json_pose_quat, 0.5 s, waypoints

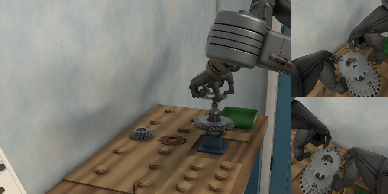R 415 -29 157, 5 26 -96, 100 -7 3, 27, tips 12 12 91, 13 67 91, 5 37 62, -9 34 56, -18 33 50. L 427 46 158, -5 -26 -97, -96 28 -3, 27, tips 12 -13 90, 13 -67 91, 5 -37 63, -8 -34 56, -18 -33 50. Base. Camera 156 1147 498, 37 -88 -28, -92 -39 -1
{"right": {"position": [0.415, -0.029, 0.157], "rotation": [0.081, -0.724, -0.677, -0.107], "gripper": 0.027, "thumb": [0.012, 0.012, 0.091], "index": [0.013, 0.067, 0.091], "middle": [0.005, 0.037, 0.062], "ring": [-0.009, 0.034, 0.056], "little": [-0.018, 0.033, 0.050]}, "left": {"position": [0.427, 0.046, 0.158], "rotation": [0.096, 0.595, -0.793, 0.089], "gripper": 0.027, "thumb": [0.012, -0.013, 0.090], "index": [0.013, -0.067, 0.091], "middle": [0.005, -0.037, 0.063], "ring": [-0.008, -0.034, 0.056], "little": [-0.018, -0.033, 0.050]}, "base": [0.000, 0.000, 0.000]}

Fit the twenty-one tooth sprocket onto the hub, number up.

{"right": {"position": [0.408, -0.029, 0.125], "rotation": [0.083, -0.727, -0.674, -0.105], "gripper": 0.025, "thumb": [0.023, 0.014, 0.090], "index": [0.013, 0.066, 0.091], "middle": [0.005, 0.037, 0.063], "ring": [-0.009, 0.033, 0.055]}, "left": {"position": [0.419, 0.039, 0.126], "rotation": [0.098, 0.596, -0.792, 0.089], "gripper": 0.025, "thumb": [0.023, -0.013, 0.090], "index": [0.014, -0.063, 0.090], "middle": [0.004, -0.037, 0.062], "ring": [-0.009, -0.034, 0.056], "little": [-0.018, -0.032, 0.050]}}
